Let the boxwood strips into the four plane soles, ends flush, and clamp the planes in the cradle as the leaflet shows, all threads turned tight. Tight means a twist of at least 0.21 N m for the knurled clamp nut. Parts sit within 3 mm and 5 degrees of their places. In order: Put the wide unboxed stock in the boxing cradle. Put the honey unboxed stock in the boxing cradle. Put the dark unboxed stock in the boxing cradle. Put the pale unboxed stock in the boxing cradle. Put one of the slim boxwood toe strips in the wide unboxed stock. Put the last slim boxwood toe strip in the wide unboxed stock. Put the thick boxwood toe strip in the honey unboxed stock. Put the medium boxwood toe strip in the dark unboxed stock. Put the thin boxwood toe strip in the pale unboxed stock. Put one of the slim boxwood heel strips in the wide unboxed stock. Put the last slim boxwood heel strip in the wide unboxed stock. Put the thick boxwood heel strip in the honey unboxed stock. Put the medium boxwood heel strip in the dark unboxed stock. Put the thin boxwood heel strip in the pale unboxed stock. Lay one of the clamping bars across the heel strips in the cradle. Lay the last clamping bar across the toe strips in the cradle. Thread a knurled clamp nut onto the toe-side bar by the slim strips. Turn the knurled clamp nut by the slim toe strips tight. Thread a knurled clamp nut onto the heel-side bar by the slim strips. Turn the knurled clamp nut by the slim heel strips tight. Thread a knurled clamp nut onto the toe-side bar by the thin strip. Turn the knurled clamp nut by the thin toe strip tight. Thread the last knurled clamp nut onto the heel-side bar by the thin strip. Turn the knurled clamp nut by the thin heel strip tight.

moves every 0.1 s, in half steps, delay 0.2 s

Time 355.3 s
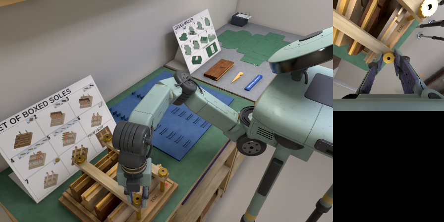C540 R488661351501600500600499501028e518622433

R500500500500500500510
R500500500500500500508
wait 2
R500502500500474500500e484522498
R498502499500430500500e468548495
R498502499500398500500
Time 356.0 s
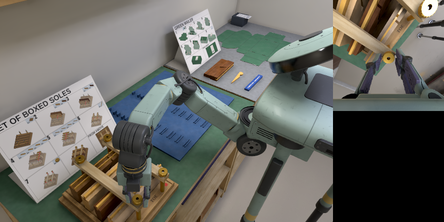C540 R488661351501600500600499501037e518622433

R498502499500388500500
R500500500500386500500
R501500498500384500500
R501500498500386500500
R502500501500386500500
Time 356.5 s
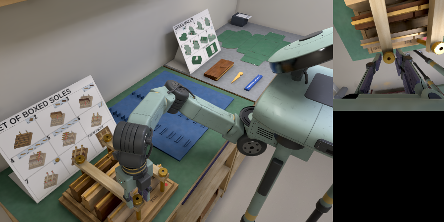C540 R487662351500600500565500576037e512632432

R502500501501388498500
R500500500501388498500
R500500500500386500500e495512496
R500500500500386500500e503494503
R502500501500384500500e503492503
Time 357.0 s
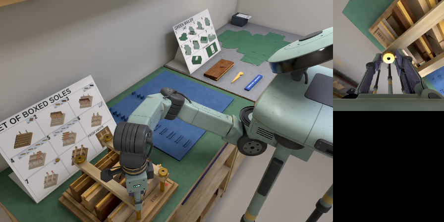C540 R488662351501600500468500595037e509638430

R500500500501384498500
R500500500501384498500e501498502
R500500500498386499500
R501498502498386499500e499500502
R499500502500386500500e502496501
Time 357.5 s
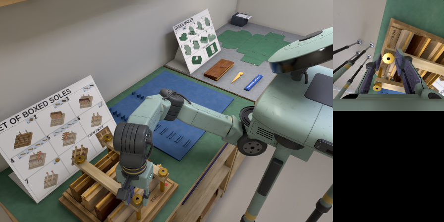C540 R488662350501600501402500520037e509637430

R498500499500384500500
R500498500500386500500e500498500
R500500500501386498500e502496501
R499500502500386500500e502496501
R500500500500386500500e502496501
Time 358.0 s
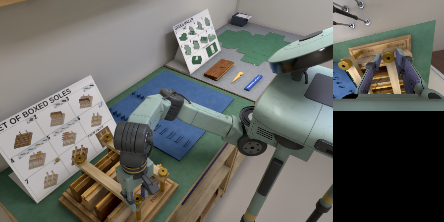C540 R488661351500600500433500426037e509638430

R500498500500386500500
R500498500500384500500e500498500
R498500499501386498500e502498501
R498500499501388498500
R500500500500386500500
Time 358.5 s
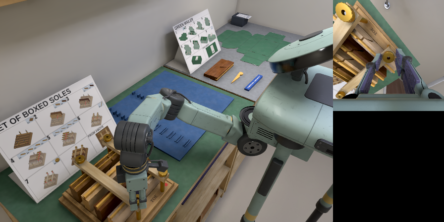C540 R488661351500600500532500405037e509637430

R500500500500410500500
R500500500500456500500
hold
hold
R500500500500500500488
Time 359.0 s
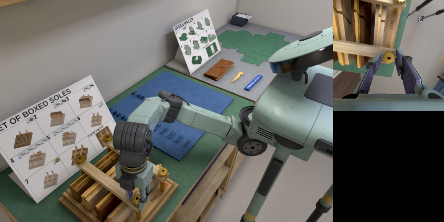C540 R487661351500600500591500458037e508640429

hold
hold
hold
R498500499500502500493
hold
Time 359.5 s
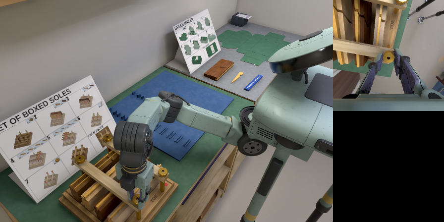C540 R488661351500600500591500459029e508640429

R498500499500526500504
R500500500500568500500
R500500500499602502500
R500502500499614502500
R500502500500614500500
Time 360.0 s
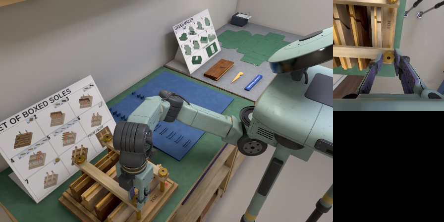C540 R488661351501600500580500440029e508639429

R500502500500614500500
R500502500502614501500
R500500500502612501500
R500500500502614501500
R500500500499616502500e513478506
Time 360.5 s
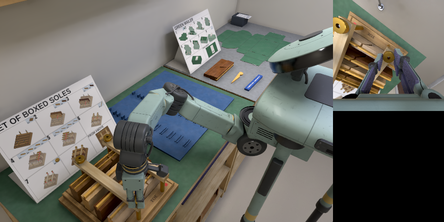C540 R488661351500600500488500401029e511632432

R500500500499614502500e506490502
R500500500500614500500e501498498
R498500499500616500500e499500498
R499500498502616501500e501500498
R498500499502614501500e499502498
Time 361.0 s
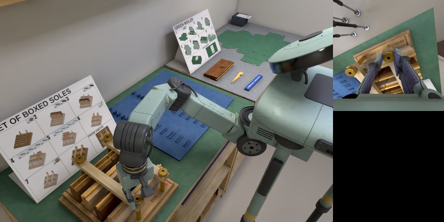C540 R488661351501600500409501459029e514628432

R498500499499616502500e498502499
R498500499499614502500e499502502
R498500499499616502500e500500500
R498500499501614502500e499500498
R498500499501614502500
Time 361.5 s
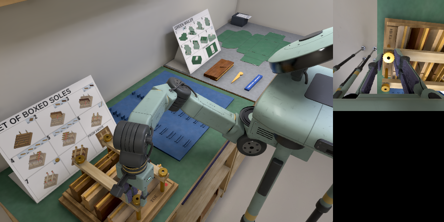C540 R488661351501600500420500560029e514629432

R498500499500614500500e501498498
R498500499500616500500e500500500
R498500499502616501500e497506497
R498500499501612502500e502498501
R498500499501616502500e498504499
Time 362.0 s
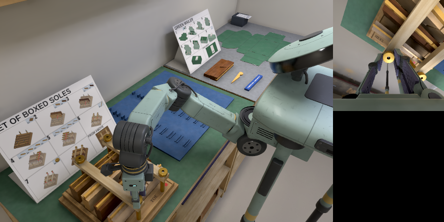C540 R488661351501600500511500599029e514628432

R498500499500614500500
R498500499500614500500
R498500499499616502500e520472503
R498500499501590502500
R498500499500546500500
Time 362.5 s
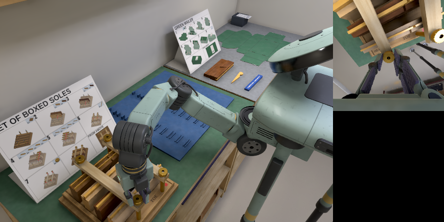C540 R488661351501600500591499541029e515626433

R498500499500512500500
hold
hold
R498500499500500500510
R498500499500500500508
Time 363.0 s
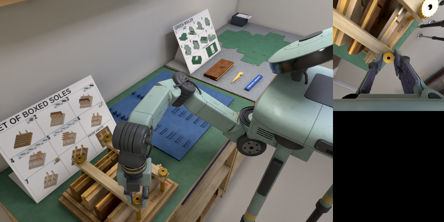C540 R488661351501600500600499501029e517623433

hold
hold
R502500501500474500500
R502500501500430500500
R500500500500398500500
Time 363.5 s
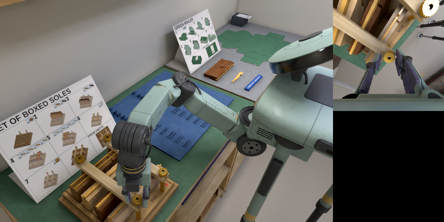C540 R487661351501600500600499501037e517623432

R501502498500386500500
R501502498500386500500
R500500500500386500500
R500500500500384500500e481534495
R500500500501386498500
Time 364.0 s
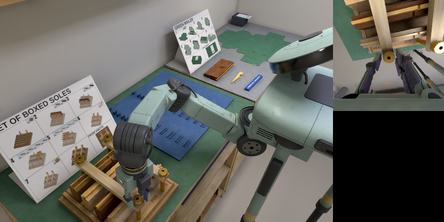C540 R488661350500600501566500575037e513629432

R500502500501384498500
R500500500500388500500
R502500501500384500500e496508499
R500500500500384500500
R500500500500386500500e497506497
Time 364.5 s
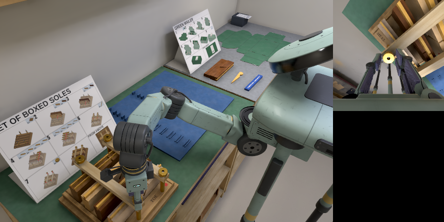C540 R488661351500600500468500595037e509637430

R500500500501386498500e503496503
R500500500501388498500
R500500500500388500500e499502502
R500500500498386499500e501496502
R499500502501384498500
